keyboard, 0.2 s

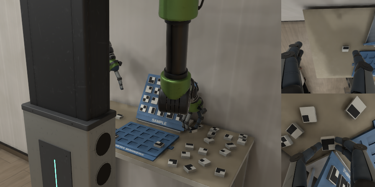R 265 579 1221, 0 100 0, -86 0 -51, 32, tips 0 -24 145, 12 24 146, -12 25 146. L -152 474 1551, 0 100 -1, 78 0 -63, 126, tips 0 75 145, 12 -74 147, -12 -74 147. Base. Camera 632, 1 32 95, 100 -3 0

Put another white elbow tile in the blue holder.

R> a44 r3 s3 e14 x15
